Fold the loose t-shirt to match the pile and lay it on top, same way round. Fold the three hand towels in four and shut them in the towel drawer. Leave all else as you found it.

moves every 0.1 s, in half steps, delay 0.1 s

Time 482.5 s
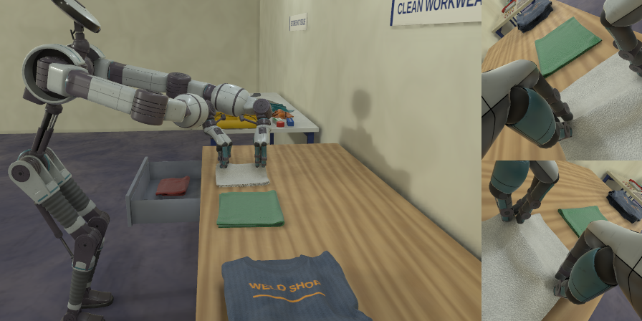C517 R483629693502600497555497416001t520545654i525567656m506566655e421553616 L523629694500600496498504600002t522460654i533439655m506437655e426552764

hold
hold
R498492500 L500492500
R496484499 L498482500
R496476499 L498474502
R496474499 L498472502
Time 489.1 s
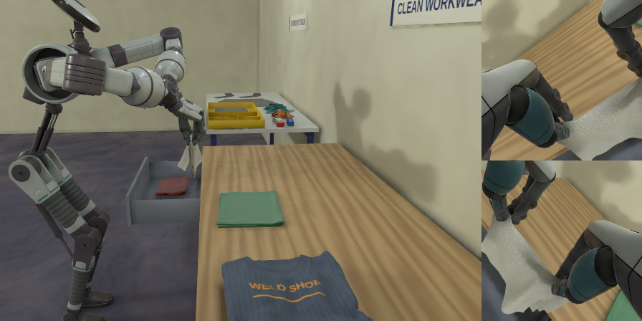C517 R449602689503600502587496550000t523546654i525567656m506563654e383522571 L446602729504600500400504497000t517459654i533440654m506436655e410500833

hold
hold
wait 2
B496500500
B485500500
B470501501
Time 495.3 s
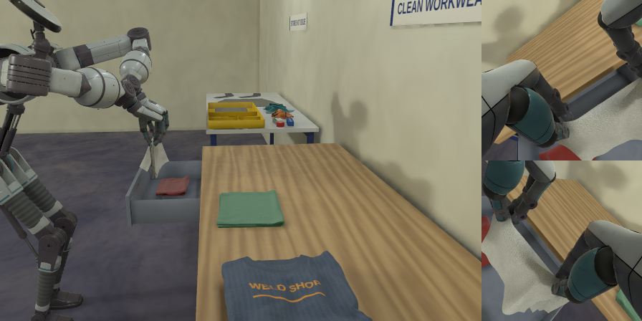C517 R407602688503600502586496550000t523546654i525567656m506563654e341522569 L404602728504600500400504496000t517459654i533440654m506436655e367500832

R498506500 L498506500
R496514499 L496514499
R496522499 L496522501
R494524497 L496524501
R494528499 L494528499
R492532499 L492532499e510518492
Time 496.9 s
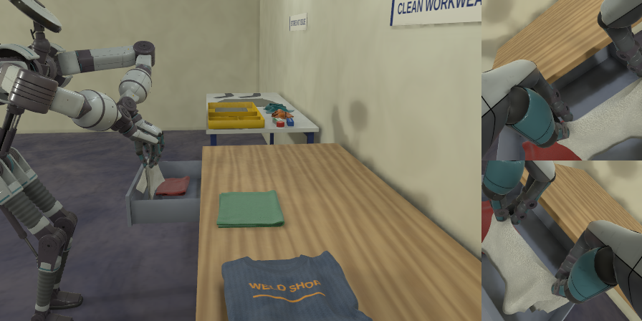C517 R400628687502600502586497550000t523546654i525567656m506563654e343534570 L397628727503600500400503496000t517459654i533440654m506436655e374519827

R476546496499500504500 L476546498499500504500e506538491
R476544496499500504500 L476544496499500504500e506534491
R478544496501500504500 L478546498499498504500e506534491
R484546497501500504500 L484546499499500504500e503534492
R508538499499500506500 L508538499499500506500e501522496
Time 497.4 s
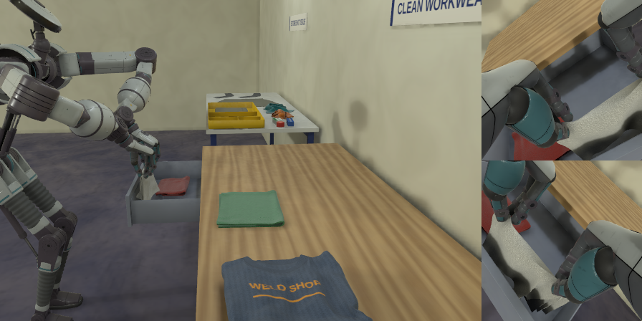C517 R394640686499600502587500550000t523546654i525567656m506563653e343539570 L391640726500600500400500496000t517459654i533440654m506436655e375527824

R532532502499500508500 L530530501501500508500
R546526502498500510500 L544526504500500510500
R548524503499500508500 L548524505499500508500
R546522502501500508500 L548522505499500508500e500502500
R544526504501500508500 L546524506499500508500e503500496
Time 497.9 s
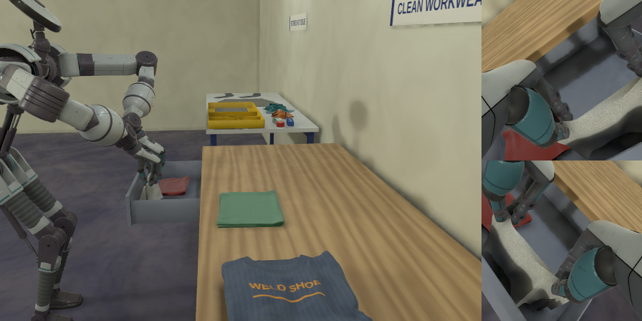C517 R401648687492600501586506550000t523546654i525567656m506563653e349540575 L398648727493600500400493496000t517459654i533440654m506436655e376531824

R542528502499500506500 L544526504499500506500
R542532502499500506500 L542532503499500506500e497530506
R542532502499500506500 L542532503499500506500e492544513
R540532503499500506500 L542534505499500506500e494540509
R538534503499500506500 L540534505499500506500e501526496
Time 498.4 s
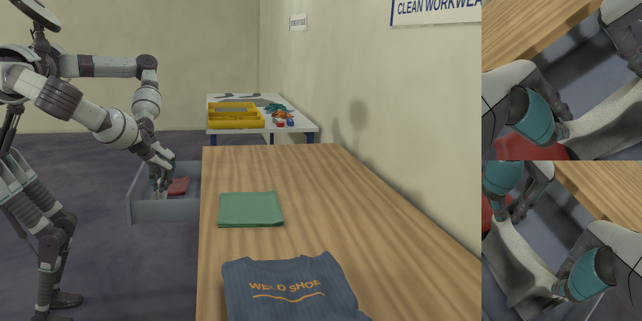C517 R412656687486599501586512550000t523545654i525567656m506563653e357541583 L409656727486599499401486496000t517459654i533440654m506436655e376536823

R538534501499500504500 L538534505499500506500e501520492
R538534501499500504500 L536534502499500504500e502518488
R534538502499500504500 L536538504499500504500e505518485
R532540502499500504500 L534538504499500504500e505520485
R530540501499500504500 L534540504499500504500e502524486
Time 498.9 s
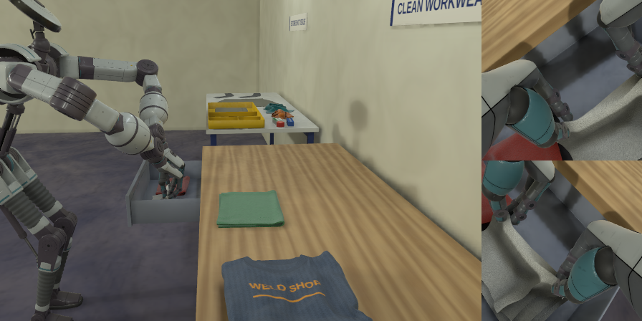C517 R421665688481598500585517550000t523545654i525567656m506563653e365543591 L418665728481598499402481496000t517459654i533440654m506436655e376542820

R532536502499500504500 L532536504499500504500e503520484
R530534501499500504500e517518528 L530532503499500504500e503518484
R526530501e507530516 L528528503e502516486
R523526498e504530511 L526526503e502516488
R520522500e506520513 L522520502e502514490
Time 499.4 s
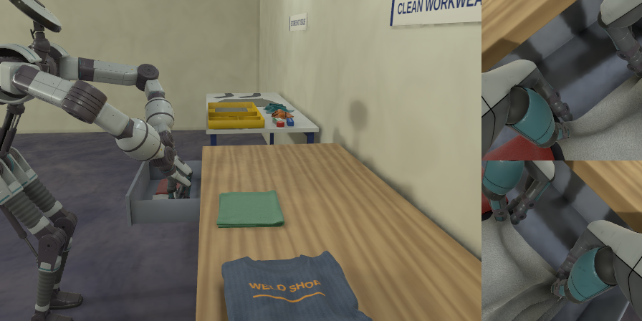C517 R429674689477597500584520550000t523545654i525567656m506563653e370547598 L426674729477597499403477496000t517459654i533440654m506436655e377548816

R520518502e507512516 L520518504e501512492
R516514501e508510514 L518514503
R512512500 L514512502
R509508497 L508506501
hold
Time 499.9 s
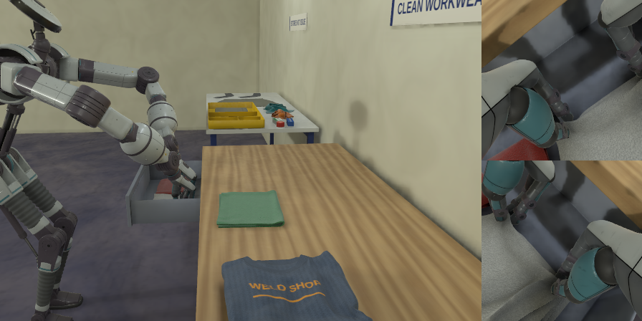C517 R433679689477597500584520550000t523545654i525567656m506563653e372551602 L430679729478597499403478496000t517459654i533440654m506436655e378551813

hold
hold
hold
R500500500502494500500
R500500500502488500500
R500500498504482501500e498502500
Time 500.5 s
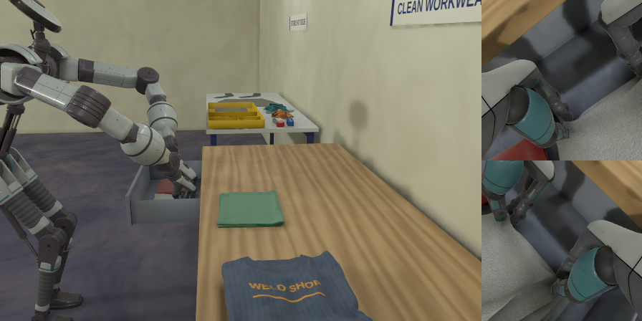C517 R434679689477597500584519551000t523545654i525567656m506563653e372551602 L431679729478598498403478496000t517459654i533440654m506436655e378551813

R500500498506480501500e491514492
R501500496506478501500 L502498500
R500500498506478501500
R502498498506478501500
R500500500506478501500
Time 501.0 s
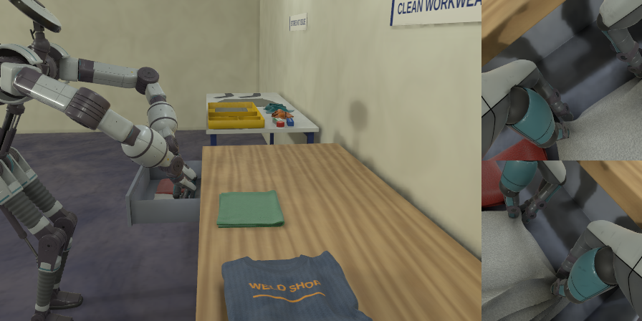C517 R434679689477597500574517566000t524546654i525567656m506563653e371552602 L431679729478598499403478496000t517459654i533440654m506436655e378551813

R500500498506480501500
R500500498504484501500
R500500498504490501500
R500500498502496500500
hold
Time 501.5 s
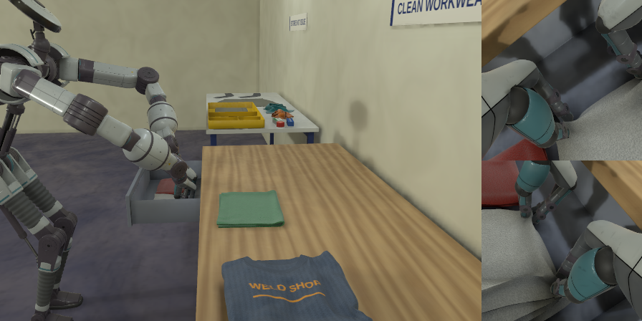C517 R434679689476597501563515577000t524546654i525567656m506562653e369558601 L431679729478598498403478496000t517459654i533440654m506436655e378551813

hold
R494492497498500500500 L496492501
R486484498496502499500 L490484500
R480474498496504497500 L482474501500500498500
R472470497494504497500e502454486 L476468500
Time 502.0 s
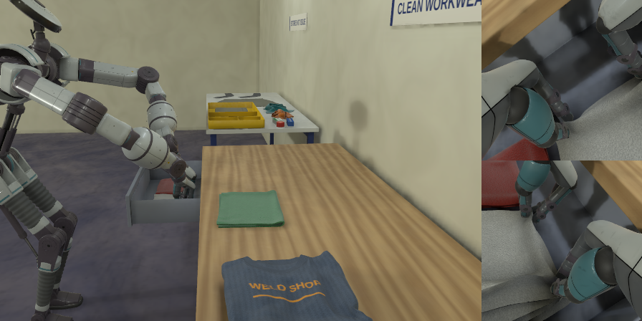C517 R433677689477597500564515576000t524546654i525567656m506562653e369556600 L429677729478598498403478496000t517459654i533440654m506436655e378550814

R468464496492504497500e502446486 L471462501501500496500
R466460498491504496500 L467460500501500496500
R464458498489504496500 L465458500501500496500e496470520
R462458497487504494500 L464460500501500496500e496472520
R464458498485504493500 L466458498501500494500e494474519
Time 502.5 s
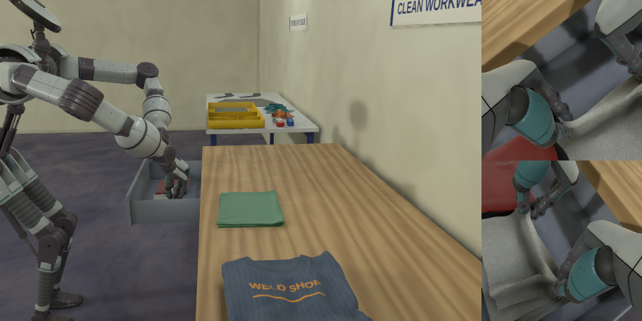C517 R425668689481598494567518572000t524546654i525567656m506562653e369544596 L421668728482598498402482496000t517459654i533440654m506436655e377545819

R464460500485506493500 L466458498501500494500e494476519
R464460500487506494500 L464460500501500494500e495478517
R458466498487504494500 L460466499501500496500e495482517
R460466497487504494500 L460466497501500494500e495482515
R458468497487502492500 L458468497501502494500e496484513
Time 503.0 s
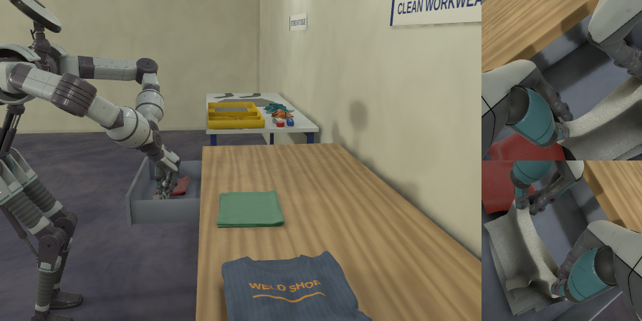C517 R415658688487598483572521566000t524546654i525567656m506562653e365539590 L412658728487599499401487496000t517459654i533440654m506436655e375540824

R456470498489502492500 L456472498501502494500e496488511
R456470498489504492500 L458470498501500494500e496488509
R458474497489504494500 L460472499501500494500
R462478497489502494500 L462476499501500496500
R470484497491502496500 L470482499501500496500
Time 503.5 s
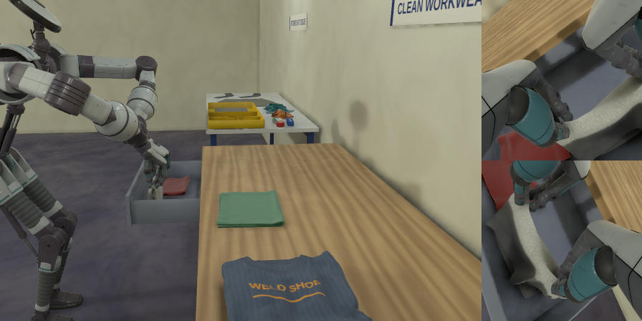C517 R404651687493597475576522562000t524546654i525567656m506563653e362538587 L401651727494600499400493496000t517458654i533440654m506436655e374537826

R478488496492502497500e502492502 L478486500
R489494496 L488490500
hold
hold
hold
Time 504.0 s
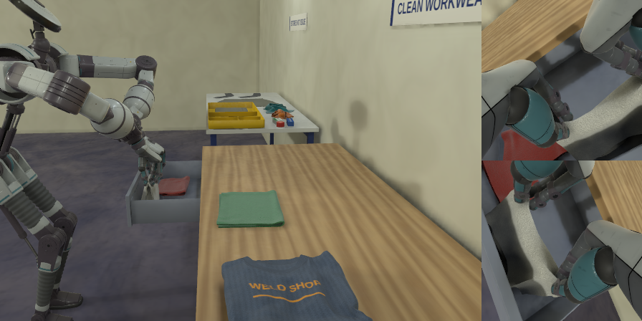C517 R400648687495596471577522560000t523546654i525567656m506563653e362537586 L397648727495600499400495496000t517458654i533440654m506436655e374537827

hold
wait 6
R500500498
R500498498502504498500 L502496502500502498500
R503494496507508497500 L504492503500504498500
R503490494511512496500 L504488503500508498500
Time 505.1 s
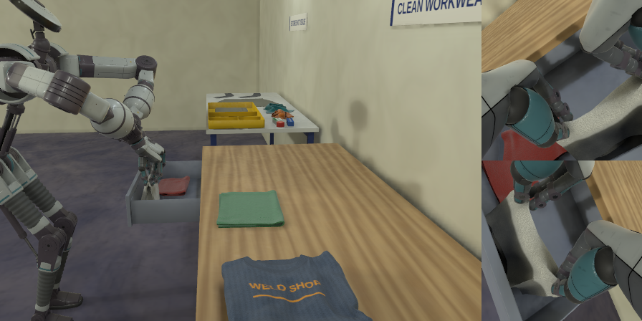C517 R400648687495596472577522560000t523546654i525567656m506563653e361537586 L397648727495600499400495496000t517458654i533440654m506436655e374537827

R503486494515514495500 L504484503500508498500
R503486494517516495500 L503482505501510496500e496480509
R503486494518518493500 L503482505501510496500e496478509
R503486494518520493500 L503484505499510496500e496478511
R505484495516520493500 L503484505499510496500e494484513
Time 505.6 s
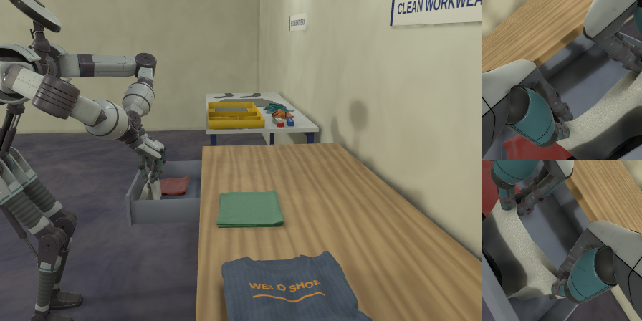C517 R401645687497599485585511551000t523546654i525567656m506563653e354540580 L398645727498600500400498504000t518458654i533440654m506436655e373533829

R503484494513520494500 L503482505501510496500
R505484495511522494500 L503480505501510496500
R503486494509524494500 L503482505501510496500
R503486494509522494500e489508494 L503484507501510496500
R503488494507518495500 L503486507501508496500
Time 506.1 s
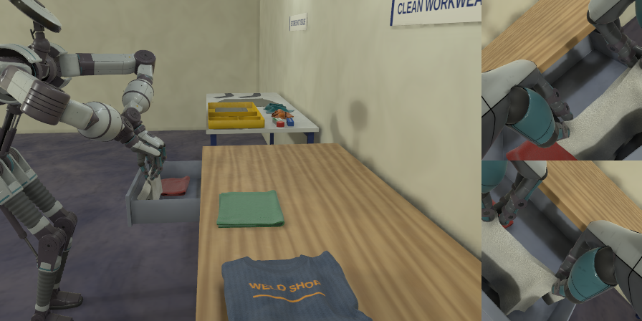C517 R402640687501600497594500534000t523546654i525567656m506563653e348543575 L399641727501600500401501512000t518458654i533439655m506436655e372530832

R503490494505514497500 L501490506501506496500
R501496496502508498500 L499496504500504498500
hold
hold
hold
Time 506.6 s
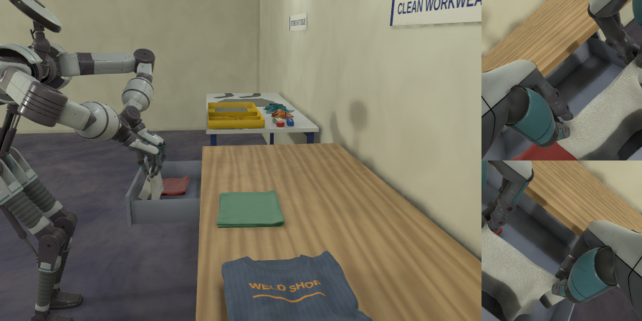C517 R402638687503600501597496525000t523546654i525567656m506563653e347544574 L399638728504600499401504516000t518458654i533439655m506436655e371528833

hold
hold
hold
hold
R504490499 L503490505
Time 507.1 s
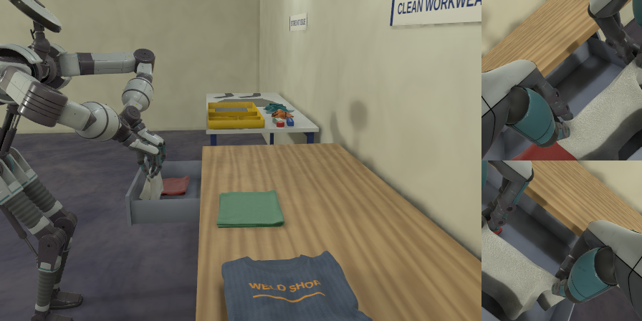C517 R402638687503600501597496525000t523546654i525567656m506563653e347544574 L399638728504600499401504516000t518458654i533439655m506436655e371528833

R506480499 L507478505
R510466502 L511464508e494466509
R512458502 L511454508500500500500e492458511
R516448503 L515444509e490452512
R517442505 L517438509e488448512
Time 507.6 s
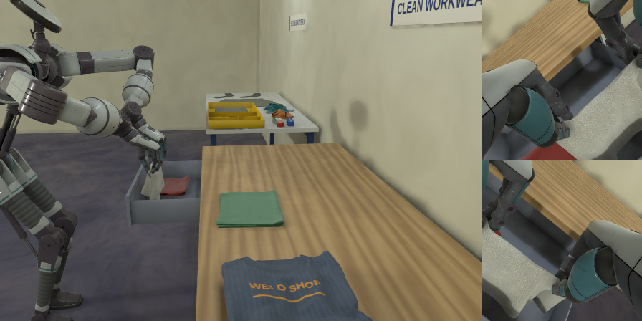C517 R404632688503600501597496525000t523546654i525567656m506563653e347541574 L401632729504600499401504516000t518458654i533439655m506436655e370523835

R517440505 L517438509
R519438506498498500500e506464503 L517436509500498500500
R519438506e506462503 L519436509
R521438508e508462503 L521436510
R523442508500498502500 L523440510
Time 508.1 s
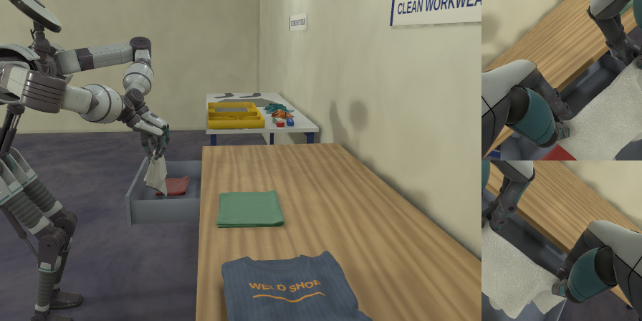C517 R408616690504600501597496526000t523546654i525567656m506563653e349533574 L405617730504600499401504515000t518458654i533439655m506436655e366511838

R527442509 L526440511
R531442510 L530440512e482454507
R535444510 L534442512500498500500
R537446509 L536442513
R539448509500498500500e514470515 L536444513
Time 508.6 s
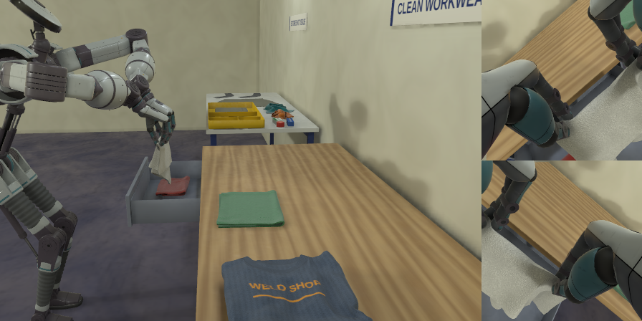C517 R415602692503600501596497526000t523546654i525567656m506563653e351526576 L412602733504600499401504515000t518458654i533439655m506436655e362500840

R539448511 L536446513
R539448511 L536446513e483462503
R535452508 L534452512e485468503
R531458508 L531454510500500500500
R525464507 L525462509
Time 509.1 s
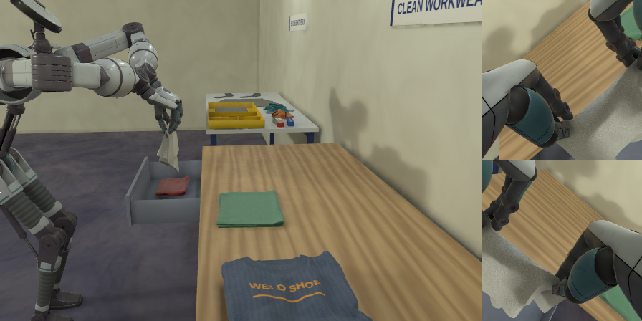C517 R424589695503600501596497527000t523546654i525567656m506563653e355520580 L421589735504600499401504514000t518458654i533439655m506436655e358492842

R517476505500498500500 L517474507
R512486502 L511484504
hold
hold
R500500498
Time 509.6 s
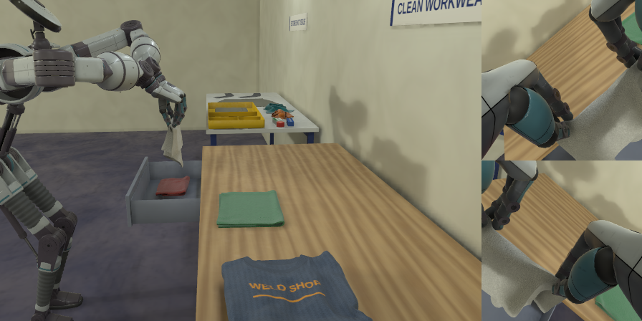C517 R428583696503600501596497528000t523546654i525567656m506563653e356518581 L425584737504600499401504514000t518458653i533439655m506436655e357490842

hold
hold
hold
hold
hold
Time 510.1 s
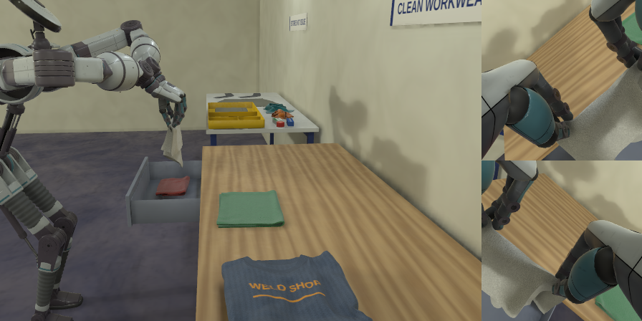C517 R428583696503600501596496528000t523546654i525567656m506563653e356518581 L425583736504600499401504514000t518458653i533439655m506436655e357490842

hold
hold
hold
hold
hold
hold
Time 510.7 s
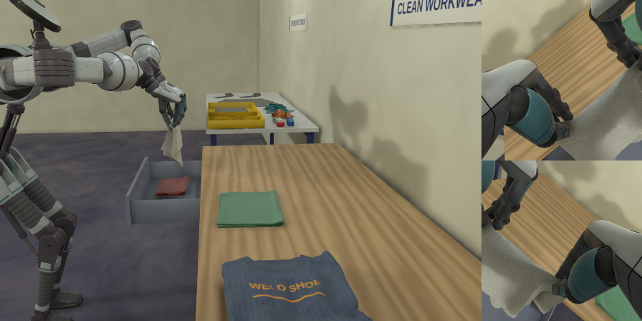C517 R428583696503600501596496528000t523546654i525567656m506563653e356518581 L425583736504600499401504514000t518458654i533439655m506436655e357490842

hold
L500498502
R498496502500504500500 L503496505500504500500
R495494505500508500500 L507492507500508500500
R492490511500512500500 L512490510500514500500
R490488512500516500500 L514486513500516500500
R487484516498518500500 L518484515500520500500
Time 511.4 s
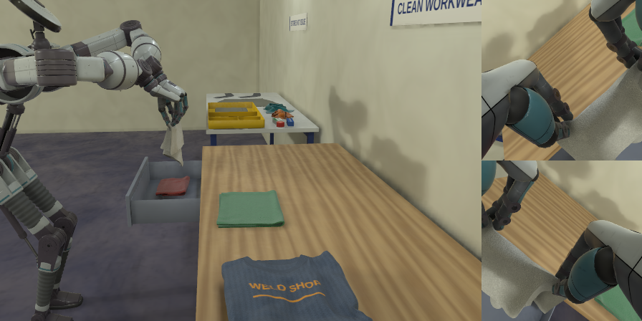C517 R426582697504600501598496521000t523546654i525567656m506563653e357517582 L426582738504600499402504520000t518458654i533439655m506436655e356490844

R484484520498520500500e524480527 L522480516500524500500e481488517
R482482521498524500500e527478531 L525480519500526500500
R480480523500526500500e528478536 L527478519500528500500
R479482529500526502500 L525482521500530500500
R478488533498526502500 L525484519498530500500
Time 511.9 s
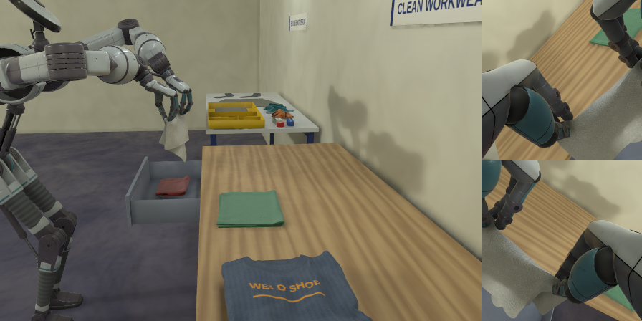C517 R422577703504600501600496501000t522546654i525567656m506564653e363513589 L432578742503600499409503541000t519458654i533439655m506436655e352488848

R480492535498528502500 L523488518498530500500
R481494537498528500500 L521492518498530500500
R482496542498526500500 L522494516498530500500
R480496543498526500500e542482571 L520494516498530500500
R480498545498526502500 L520494516498530500500e500526512
